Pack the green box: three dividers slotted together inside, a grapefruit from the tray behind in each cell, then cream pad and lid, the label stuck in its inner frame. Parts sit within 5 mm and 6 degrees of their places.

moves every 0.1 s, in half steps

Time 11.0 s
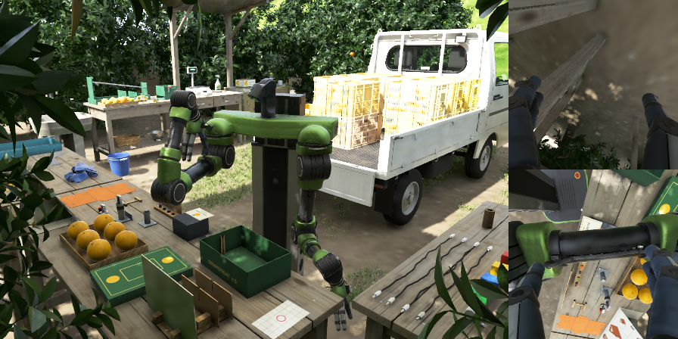C517 R442600633500600500459500409126t500425646i512574647m488574647e421624588 L588749561518588456544533583126t500575645i512426647m488426647e557703656

R500500502
R500498502 L500498502
R500492502e500494500 L500492502e500494500
R502484502e500486500 L500484502e500486500
R502476502e500478500 L500476502e500476500
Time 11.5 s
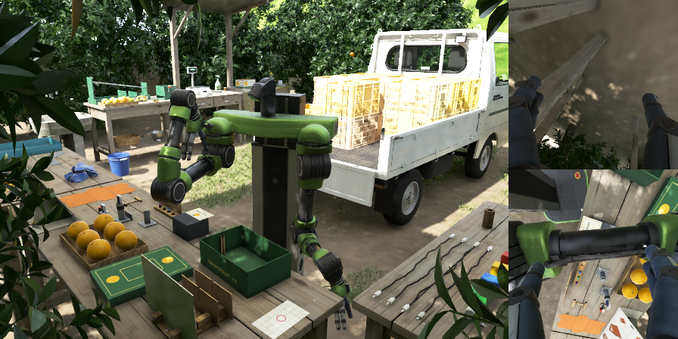C517 R442599633500600500459500409126t500425646i512574647m488574647e421623588 L588748561518588456544533583126t500575645i512426647m488426647e557702656

R502468502e500470500 L502468500e500468500
R502460502e500462500 L502460500e500460500
R500452502e500454500 L502452500e500452498
R500446502e500446500 L500446502e500448500
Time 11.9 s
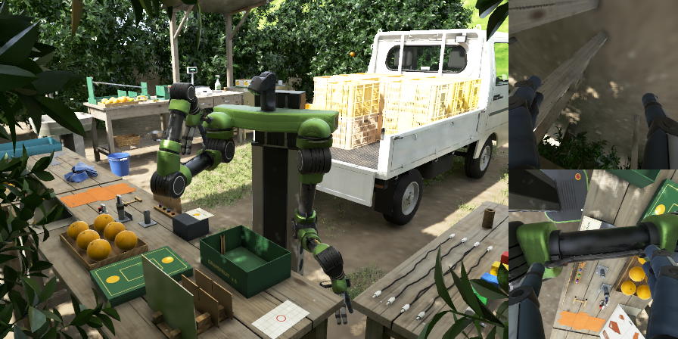C517 R442592633500600500459500409126t500425646i512574647m488574647e421617588 L588741561518588456544533583126t500575645i512426647m488426647e557696656

R500438504e500440500 L500438502e500446498
R502434504e500434500 L500434502e500446498
R502434502e500436500 L500434502e500446498
R502440502e500442500 L500440502e500446498
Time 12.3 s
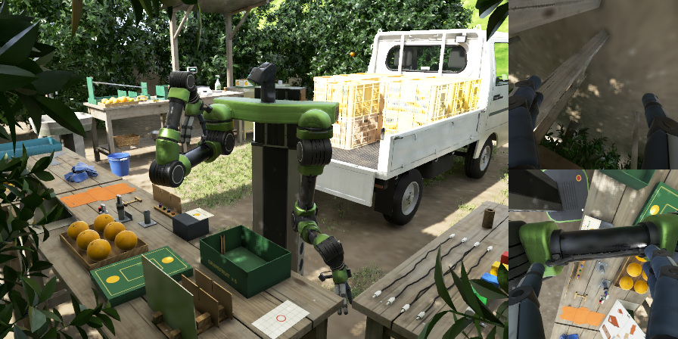C517 R442581633500600500459500409126t500425646i512574647m488574647e421606588 L588730561518588456544533583126t500575645i512426647m488426647e557687656

R500446502e500448500 L500446500e500446500
R500448502e500450500 L500448500e500446500
R500446502e500448500 L500446500e500446498
R502444502e500446500 L500444502e500446500
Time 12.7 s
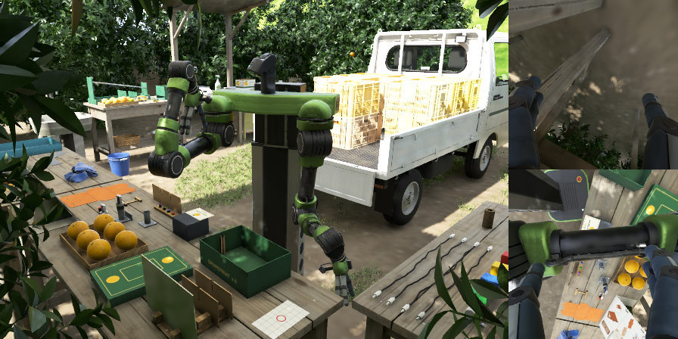C517 R442572633500600500459500409126t500425646i512574647m488574647e421597588 L588721561518588456544533583126t500575645i512426647m488426647e557678656

R502446502e500448500 L500444502e500446500
R502444504e500446500 L502444502e500446500
R500446504e500448500 L502446502e500446500
R500448502e500448500 L502448502e500446500
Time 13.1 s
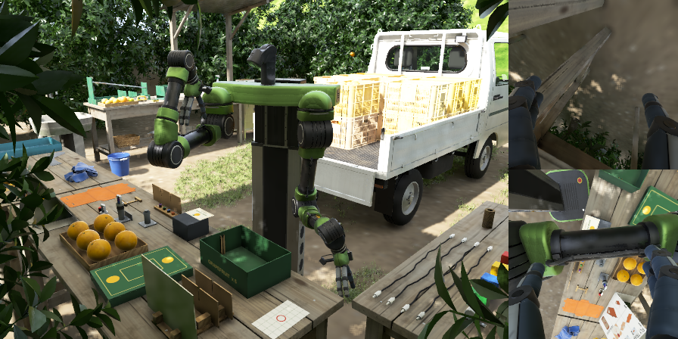C517 R442563633500600500459500409126t500425646i512574647m488574647e421588588 L588712561518588456544533583126t500575645i512426647m488426647e557669656

R500446502e500448500 L500444500e500446498
R502446502e500448500 L500444502e500446498
R502444502e500446500 L500444500e500446498
R502446502e500448500 L500448502e500446500
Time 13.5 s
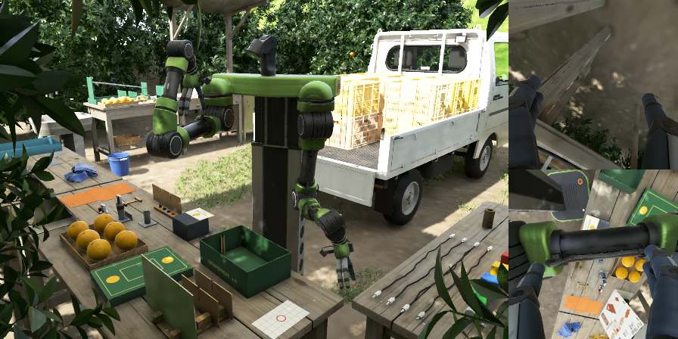C517 R442556633500600500459500409126t500425646i512574647m488574647e421579588 L588704561518588456544533583126t500575645i512426647m488426647e557660656

R500444502e500446500 L500444502e500446500
R500444504e500446500 L500444502e500446500
R500446504e500446500 L500444502e500446498
R502448504e500448500 L502448502e500446498
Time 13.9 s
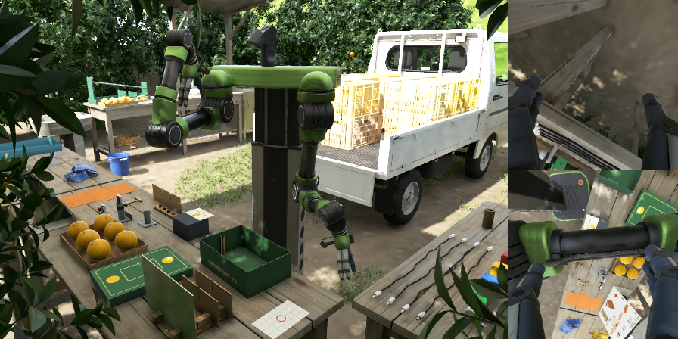C517 R442545633500600500459500409126t500425646i512574647m488574647e421570588 L588694561518588456544533583126t500575645i512426647m488426647e557651656

R502444502e500446500 L502446502e500446498
R502444502e500446500 L502446500e500446498
R500446502e500448500 L500446500e500446498
R500446502e500448500 L500444500e500446498
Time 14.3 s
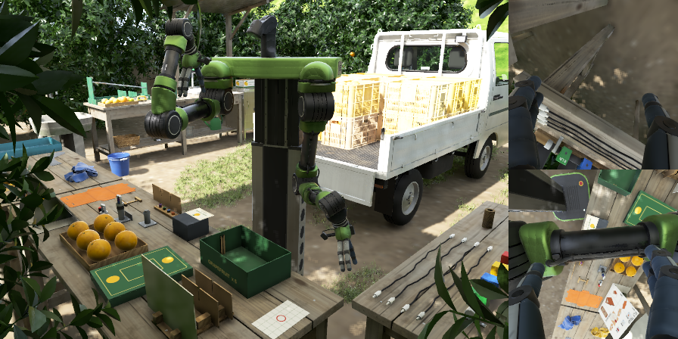C517 R442537633500600500459500409126t500425646i512574647m488574647e421561588 L588686561518588456544533583126t500575645i512426647m488426647e557642656

R500444502e500446500 L500442502e500446500
R502446502e500446500 L500444502e500446500
R502446504e500448500 L500446502e500446500
R502446504e500448500 L500448502e500446500
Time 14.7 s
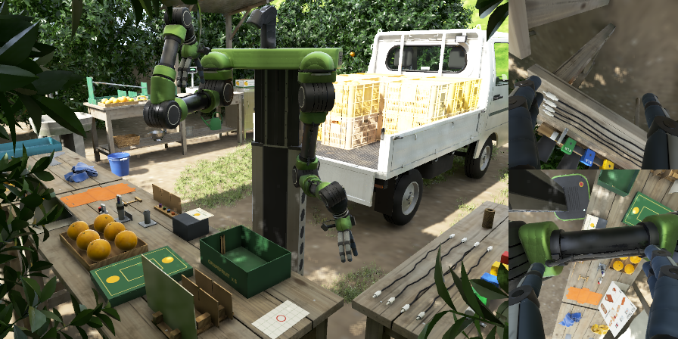C517 R442528633500600500459500409126t500425646i512574647m488574647e421552588 L588676561518588456544533583126t500575645i512426647m488426647e557633656

R502446504e500448500 L502446502e500446500
R500444502e500446500 L502444502e500446498
R500444502e500446500 L502444502e500446498
R500444502e500446500 L500444502e500446498
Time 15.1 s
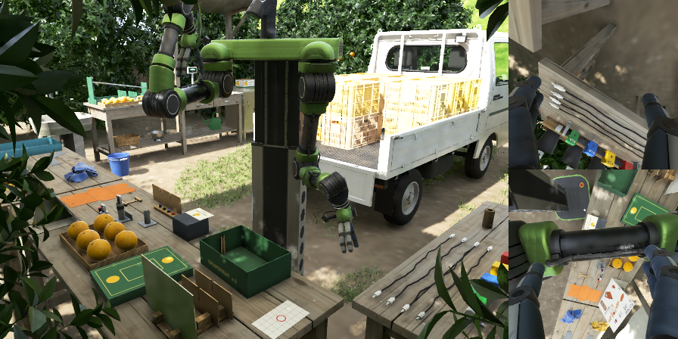C517 R442518633500600500459500409126t500425646i512574647m488574647e421543588 L588667561518588456544533583126t500575645i512426647m488426647e557624656

R502446504e500448500 L500446502e500446500
R502448504e500450500 L500446502e500446500
R502446504e500450500 L500446502e500446500
R502446502e500448500 L500446502e500446498
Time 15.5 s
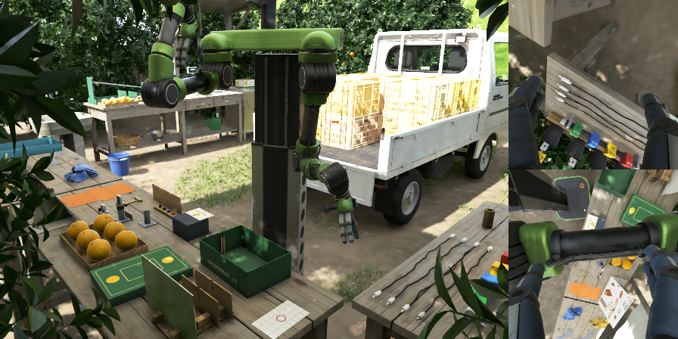C517 R442510633500600500459500409126t500425646i512574647m488574647e421534588 L588658561518588456544533583126t500575645i512426647m488426647e557615656

R500448502e500452500 L500450502e500446500
R500454502e500458502 L502456502e500446500
R500464502e500466502 L502462502e500452500
R502472504e500474500 L502470502e500464500
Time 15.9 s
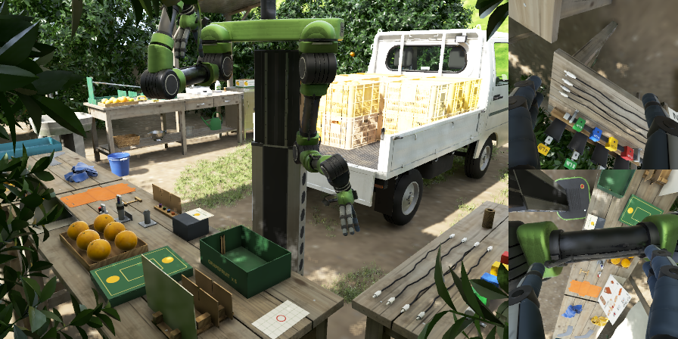C517 R442503633500600500459500409126t500425646i512574647m488574647e421527588 L588652561518588456544533583126t500575645i512426647m488426647e557606656

R502480504 L500480502e500478498
hold
hold
hold
hold
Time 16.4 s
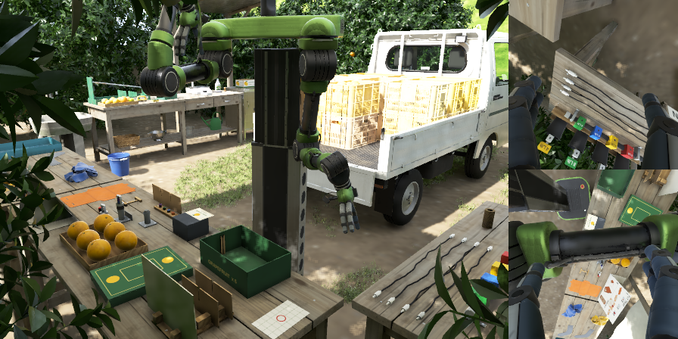C517 R442501633500600500459500409126t500425646i512574647m488574647e421524588 L588650561518588456544533583126t500575645i512426647m488426647e557603656

B502503500
B509512500
L502498500 B516523500
B520528500
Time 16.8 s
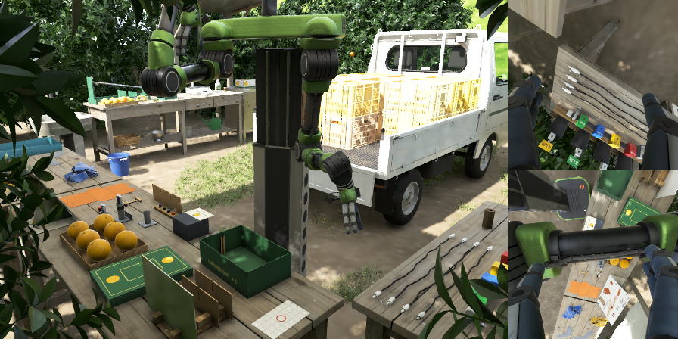C517 R444501629501600500459500409126t500425646i512574647m488574647e424524583 L591649556518587455544533583126t500575645i512426647m488426647e560603651

B516523500
hold
hold
hold
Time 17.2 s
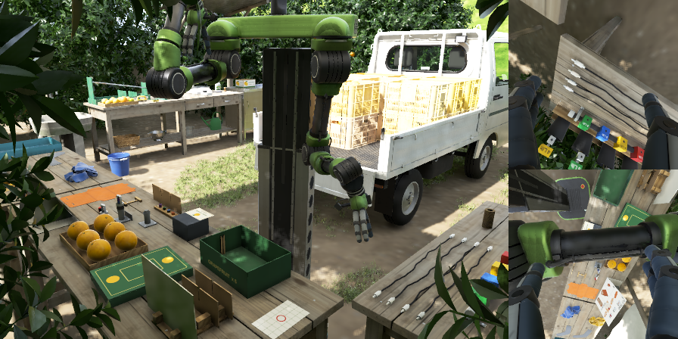C517 R450501619500600501459501409126t500425646i512574647m488574647e428524577 L596650548518588456544533584126t500575645i512426647m488426647e564603645

hold
hold
hold
hold
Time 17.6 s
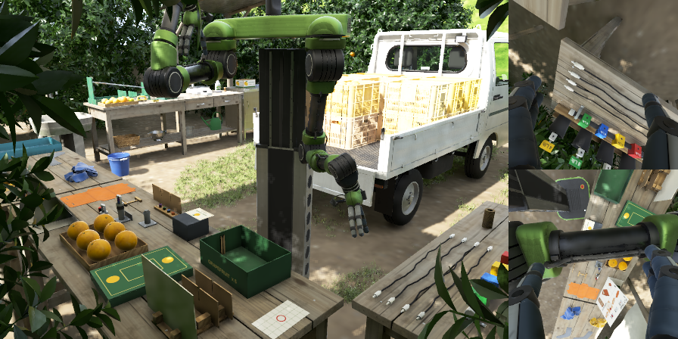C517 R447501624500600500459500409126t500425646i512574647m488574647e427524578 L593649551518588455544533583126t500575645i512426647m488426647e563603645

hold
hold
hold
hold
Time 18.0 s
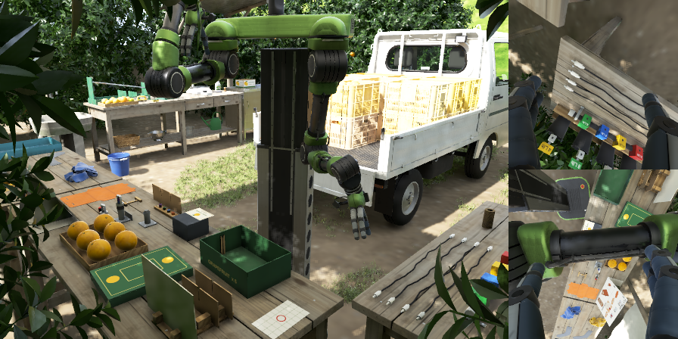C517 R449501621500600501459501409126t500425646i512574647m488574647e428524577 L595650550518588456544533583126t500575645i512426647m488426647e563603645

hold
hold
R504500500514506490500t500506500i500494500m500494500 L476498482500516508500
R504502504530512476500t500512500i500488500m500488500 L444492464500534518500
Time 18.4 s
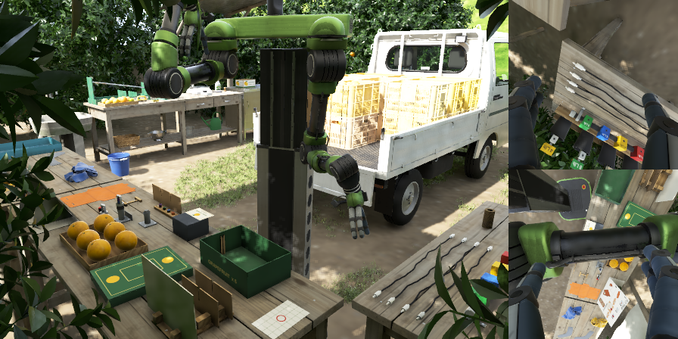C517 R448501623503600504458504409124t500429646i512570647m488570647e427525578 L592649549514588455547534582126t500575645i512426647m488426647e564603645

R500500506552524454500t500511500i500489500m500489500 L400478444500560530500
R494494506564532436500t500511499i500490499m500490499 L364464437500580538500
R486488498570540422500t500511500i500489500m500489500 L344450443496596542500
R478482486568546416500t500511500i500489500m500489500 L340442457492602542500
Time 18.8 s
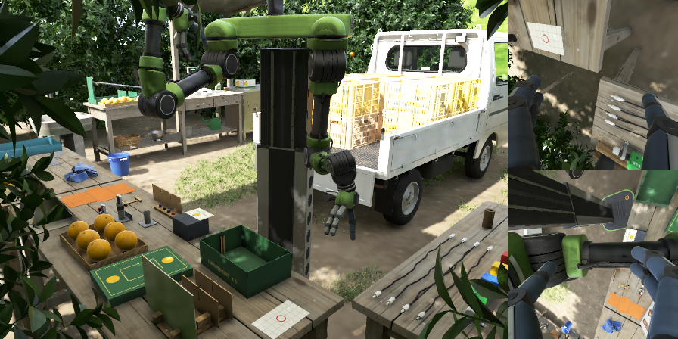C517 R449500624534589531452544424098t500442646i512557647m488557647e418543588 L573645540482588456567544560126t500575645i512426647m488426647e566605638

R468476472562552414500t500512500i500488500m500488500 L348438479486604540500
R458472462556556412500t500511500i500489500m500489500 L360436497482604536500
R442472452550560412500t500511500i500489500m500489500 L374440516478606534500
R424476448544564410500t500511500i500488500m500488500 L388448532476604532500
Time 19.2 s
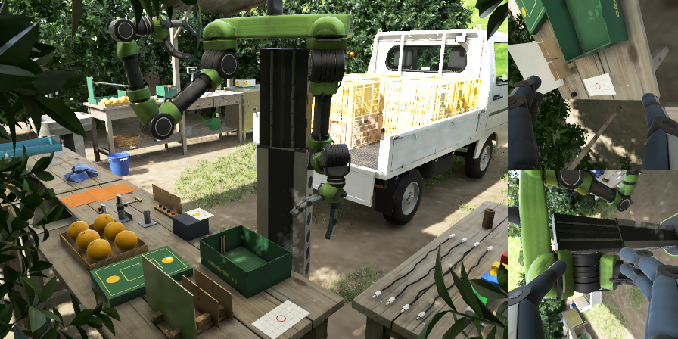C517 R442494616585541535472589464067t500458646i512541647m488541647e411566608 L545634538438575476576564504126t500575645i512426647m488426647e568606634

R402484444540570412500t500512500i500488500m500488500 L408462546476600530500
R382492444534574412500t500512500i500488500m500488500 L426476554474592528500
R360502451530578416500t500503499i500497499m500497499 L446492556478578526500
R342512459526582418500t500512497i500490498m500490498 L462506554480562522500
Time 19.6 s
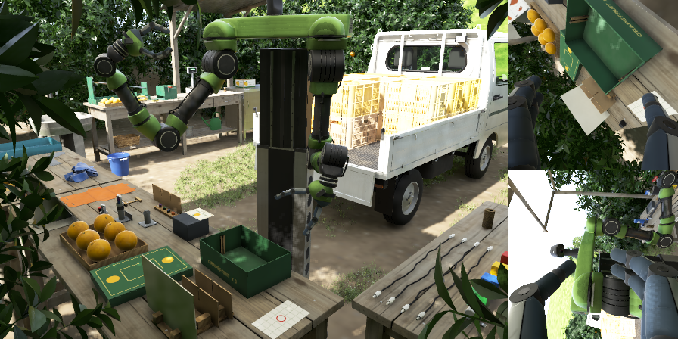C517 R422492606599489497511599487045t500468645i512531646m488531646e412583629 L532630547422562503556572460126t500575645i512426647m488426647e568606635

R326524475522586420500t500503500i500498500m500498500 L478512544486546518500
R314534491520588422500t500512498i500491499m500491499 L488514536490532514500
R306546513516588426500t500499501i500499501m500499501
R302556533514588430500t500507499i500494499m500494499 L500504510498508504500
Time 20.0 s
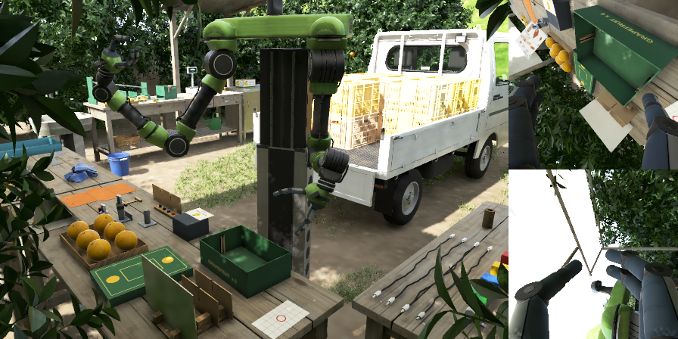C517 R394496603577456454543589486030t500477644i512524646m488524646e419593646 L530631553419557514543573447126t500575645i512426647m488426647e568605639

R306566555512588434500t500496502i500502501m500502501
R314570575512586436500t500496501
R326574597508582440500
R340574617504576442500t500498500
